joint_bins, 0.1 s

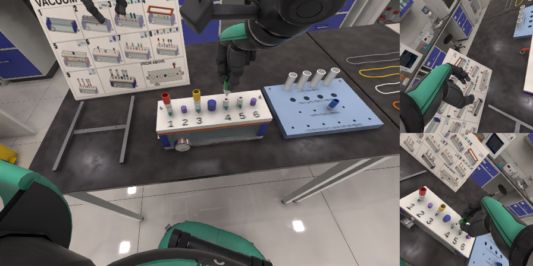R joints 120 29 -94 117 74 -66 63, 446 61 997, 1 3 -100, 85 53 2, 9, tips 15 34 124, 24 59 125, 6 58 125, -10 43 58, -22 41 53. L joints 138 80 -103 104 99 -75 5, 507 351 1087, 0 0 -100, -94 34 0, 36, tips 15 -21 124, 24 -72 125, 7 -73 125, -10 -40 66, -22 -39 59. Torso joints 196. Base. Head 17 46. Camera 154 24 1230, 52 21 -83, 29 -96 -5

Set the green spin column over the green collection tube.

127 128 128 127 129 128 127 0 128 128 128 128 128 128 128 128 128 128 128 128 128 128 128 128 128 128 128 128 128 128 96 128 128 128 128 128 128 128 128 128 128 128 128 128 128 128 128 128 128 128 128 128
